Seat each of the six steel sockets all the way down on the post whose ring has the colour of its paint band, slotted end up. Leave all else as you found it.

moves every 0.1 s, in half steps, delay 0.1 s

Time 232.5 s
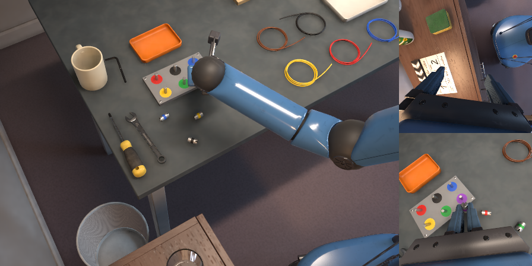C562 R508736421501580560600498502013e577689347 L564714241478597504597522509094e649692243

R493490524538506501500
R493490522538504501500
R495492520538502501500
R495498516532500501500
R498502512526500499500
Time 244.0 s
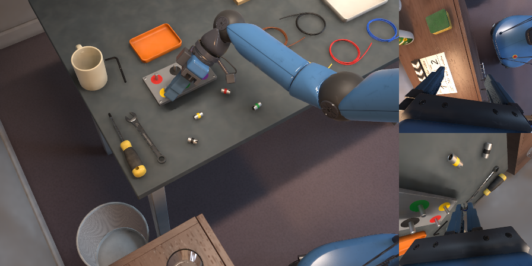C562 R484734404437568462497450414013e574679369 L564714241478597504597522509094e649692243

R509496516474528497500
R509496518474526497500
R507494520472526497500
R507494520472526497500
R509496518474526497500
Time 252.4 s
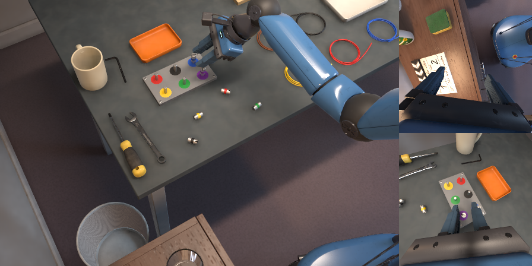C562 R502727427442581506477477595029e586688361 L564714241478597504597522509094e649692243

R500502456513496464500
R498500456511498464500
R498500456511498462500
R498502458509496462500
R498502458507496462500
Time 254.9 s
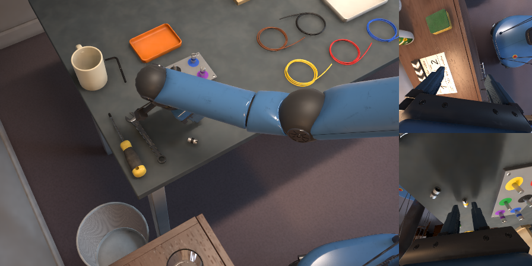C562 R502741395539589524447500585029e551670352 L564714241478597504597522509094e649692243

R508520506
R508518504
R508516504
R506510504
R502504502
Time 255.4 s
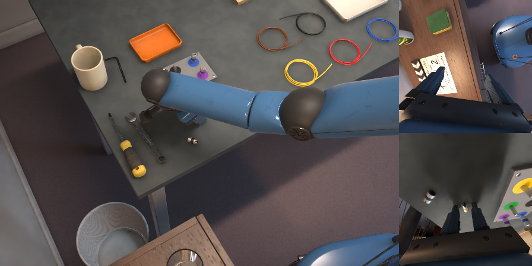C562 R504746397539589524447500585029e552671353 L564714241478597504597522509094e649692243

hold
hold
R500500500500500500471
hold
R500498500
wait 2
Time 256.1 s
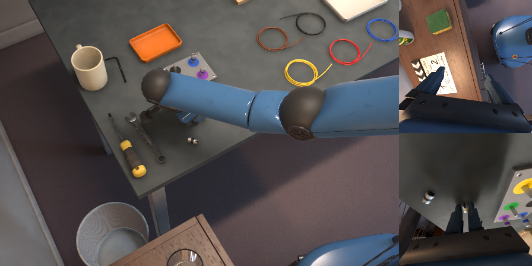C562 R504747397539589524447500585014e551670353 L564714241478597504597522509094e649692243

hold
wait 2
R500494500
R500490500
R500484500500502504500
R498480502498504510500
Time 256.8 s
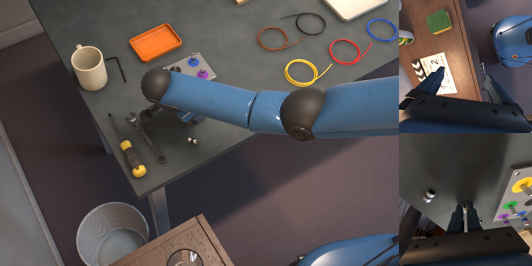C562 R504745397538589524447500585013e552671353 L564714241478597504597522509094e649692243

R494482504497508520500
R492486508497512528500
R490490510497514532500
R486492511497516534500
R484494511495516536500
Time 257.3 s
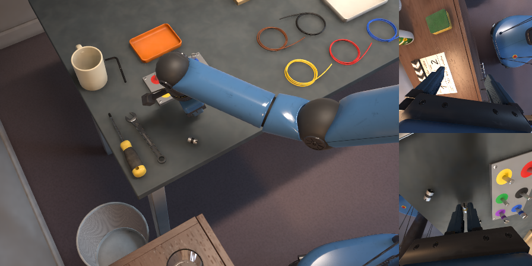C562 R501741399518596519457491590013e561679352 L564714241478597504597522509094e649692243

R482494511495514536500
R481492513497514536500
R481492513497516536500
R481492513497516534500
R479492515497514534500
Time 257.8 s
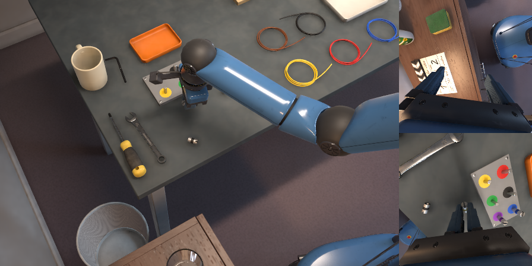C562 R496739402488598514476483596013e571685352 L564714241478597504597522509094e649692243

R479492515497514536500
R479492515495516536500
R479490513495516536500
R479490515497514536500
R481492515497514536500
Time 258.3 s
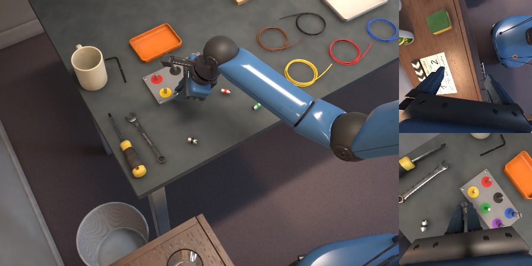C562 R490737406458590514496482598013e579689351 L564714241478597504597522509094e649692243

R481490515497516536500
R481490513497516536500
R481492513497516536500
R483492513497514534500
R486492511497514534500
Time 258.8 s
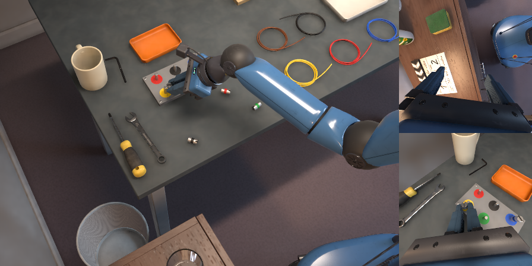C562 R485735410435574519514487598013e586692349 L564714241478597504597522509094e649692243

R486492511497516536500
R488494510497516536500
R490498508497512530500
R492502506497510524500
R496506504499506516500
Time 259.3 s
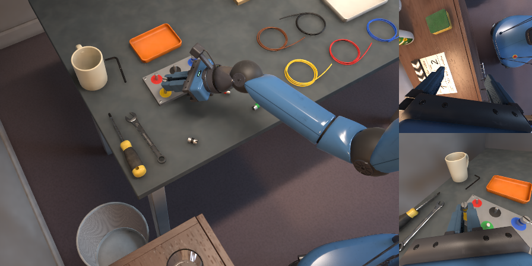C562 R481733413417549527530498595013e590694346 L564714241478597504597522509094e649692243

R500510500500504506500
R500506500500502502500
R500502500
R500500500
hold
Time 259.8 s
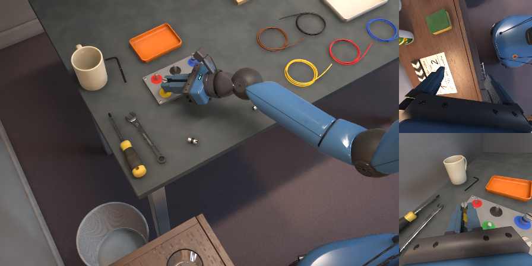C562 R481735413416545530533500594013e591694345 L564714241478597504597522509094e649692243

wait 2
R500502500
R500504500
R500506500
R502508500
R502510500
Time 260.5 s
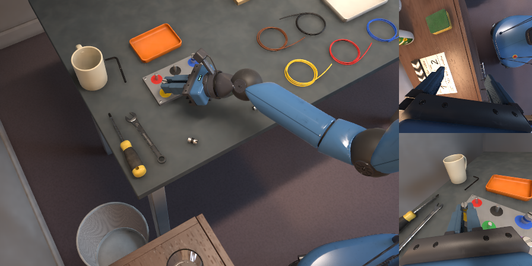C562 R481736413416545530533500594013e591694345 L564714241478597504597522509094e649692243

R500510500
R500510500
R500510500
R500510500
R502510500
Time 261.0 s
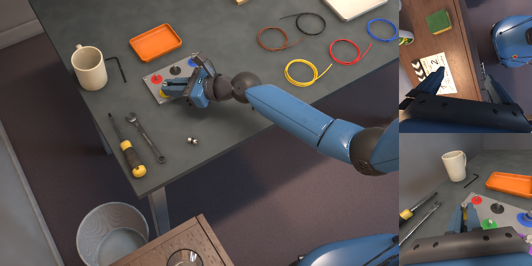C562 R481739413416545529533500594013e590694346 L564714241478597504597522509094e649692243

R502510500
R500510500
R500508500
hold
R500506500
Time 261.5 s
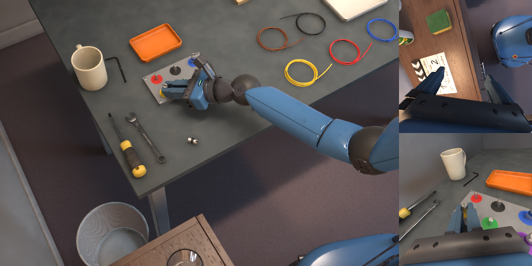C562 R481741413416545530533500594013e590694346 L564714241478597504597522509094e649692243

hold
hold
R500504500498500498516
R500500500
hold
hold
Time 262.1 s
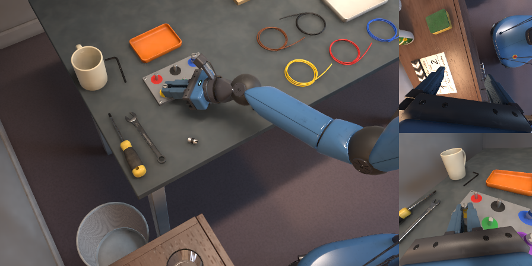C562 R481741413416545529533500594013e590694346 L564714241478597504597522509094e649692243

hold
hold
hold
hold
R504494498
R508488498
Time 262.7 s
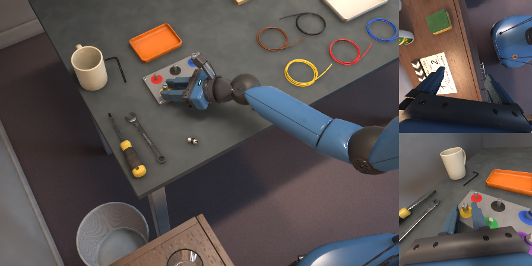C562 R481741413416545529533500594029e590694346 L564714241478597504597522509094e649692243

R512484496502498496500
R516482495502496492500
R522482493503492484500
R528486493505486476500
R534492493505484472500
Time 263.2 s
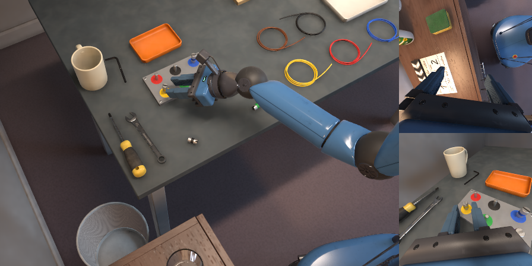C562 R485737412418550527530497595029e593695344 L564714241478597504597522509094e649692243

R536498495505484470500
R536500495507484468500
R536500493507482466500
R538502491505482466500
R540502494507484468500
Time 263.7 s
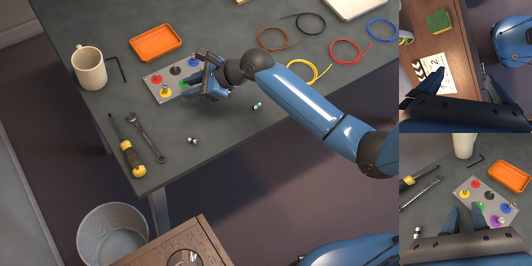C562 R496737410434573518509484598029e593695345 L564714241478597504597522509094e649692243

R544502494507484468500
R544502492505482466500
R544502492505482466500
R544500494507484468500
R544500494507484468500
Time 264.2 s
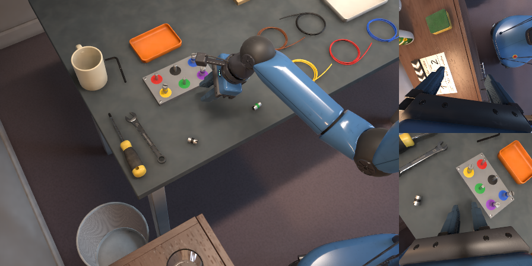C562 R508737408457589515488478597029e592695346 L564714241478597504597522509094e649692243

R546500492505482466500
R546502492505482466500
R544502494507484468500
R544500494507484466500
R546500492505482466500
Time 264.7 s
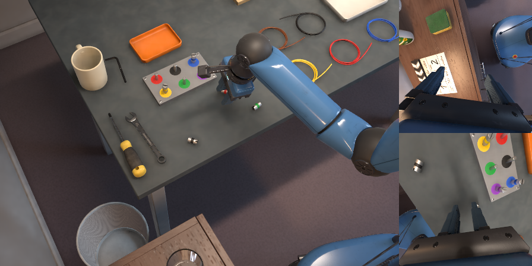C562 R521738406483597516466479592029e591694346 L564714241478597504597522509094e649692243

R542500492505482468500
R542502494507484468500
R540502494507484466500
R540500494507484466500
R536500495507484466500
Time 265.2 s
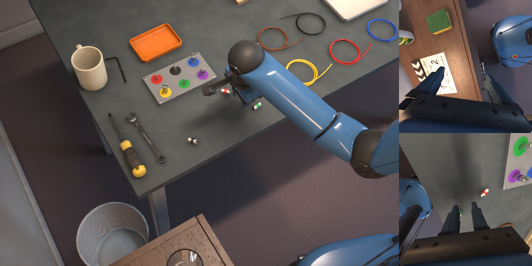C562 R532738404511597522446488583029e589694345 L564714241478597504597522509094e649692243

R532500495505484468500
R526502497505484472500
R520506497505488476500
R512508496503492484500
R504506498502496492500
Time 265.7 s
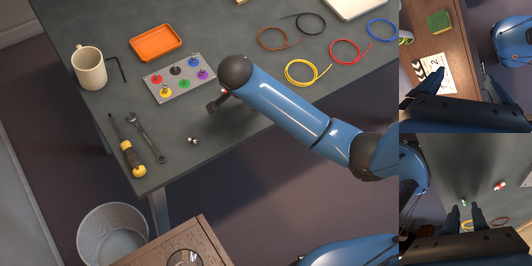C562 R540739403532590529434499575029e588694343 L564714241478597504597522509094e649692243

R502506500
hold
hold
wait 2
R502504502
R504508504
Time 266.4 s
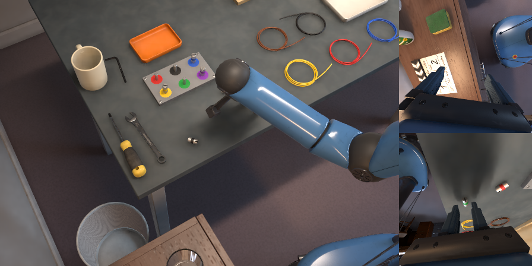C562 R540740403534589530433500574029e588694343 L564714241478597504597522509094e649692243

R506514506
R508518506
R510520506
R508520506
R506516506
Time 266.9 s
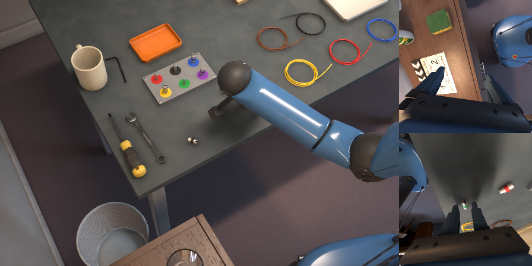C562 R542744404534589530433500574029e589694343 L564714241478597504597522509094e649692243

R504510504
R502504502
hold
R500500500
hold
R500498500500500500471
hold
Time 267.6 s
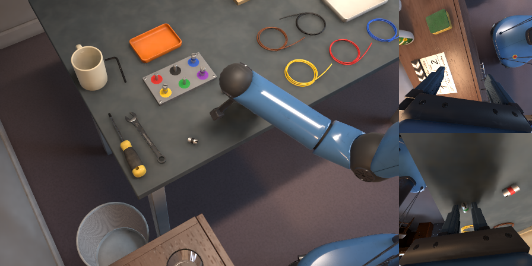C562 R542747405534589530433500574029e589694343 L564714241478597504597522509094e649692243

hold
R500500500
hold
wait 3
R500496500
R500490500
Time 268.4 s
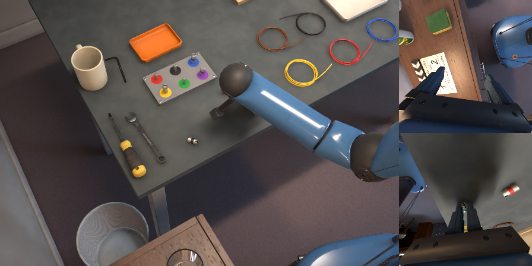C562 R542746405534589530433500574013e589694343 L564714241478597504597522509094e649692243

R498484502498502504500
R494482502498504508500
R488482504497510516500
R482484505495514526500
R476488507493516530500
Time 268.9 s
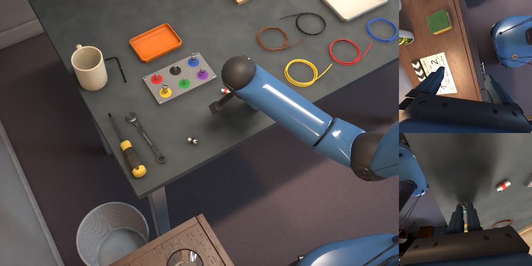C562 R541743406529592528436497577013e589694343 L564714241478597504597522509094e649692243

R472494509493516532500
R468494511495516534500
R468494509493516534500
R464492511493516532500
R461492513493518532500
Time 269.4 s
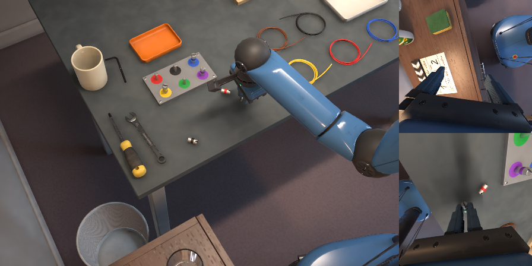C562 R533741408503598519451485586013e591694345 L564714241478597504597522509094e649692243

R461494513493518534500
R461494513495516534500
R461492513495516532500
R460490510493516532500
R460490512493516534500
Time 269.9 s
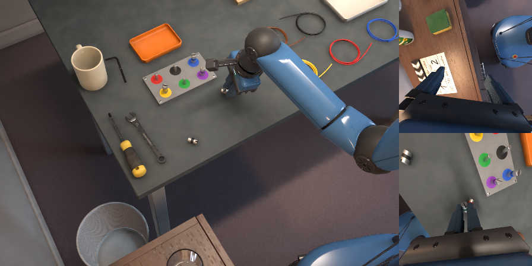C562 R522739412476596515472479594013e592694347 L564714241478597504597522509094e649692243

R460492512495518534500
R460492512495518534500
R460492512495516534500
R461492513493516532500
R461492513493516532500
